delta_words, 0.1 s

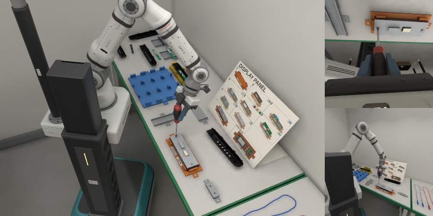R 69 947 907, -35 91 -21, 52 0 -86, 33. Base. Camera 1127, 0 70 71, 100 0 0

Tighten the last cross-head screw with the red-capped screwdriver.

R left 1 up 10 away 1 ccw 3 close 33 B500500500
